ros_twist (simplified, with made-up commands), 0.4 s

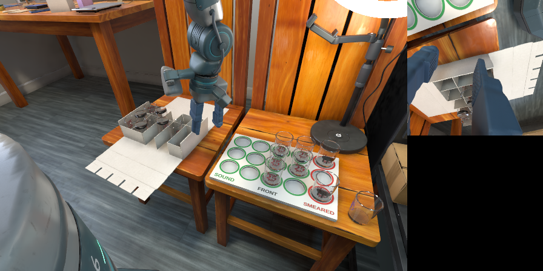R 431 324 538, -14 14 -98, -99 -5 13, 56. Base. Camera 249 -139 901, 31 72 -62, 90 -44 -7

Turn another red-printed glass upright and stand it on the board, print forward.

twist: {linear: {x: -0.121, y: 0.237, z: -0.008}, angular: {x: -0.22, y: -0.17, z: 0.29}}
gripper: {position: 0.056}
cmd_vel: {linear: {x: 0.000, y: 0.000}, angular: {z: 0.000}}
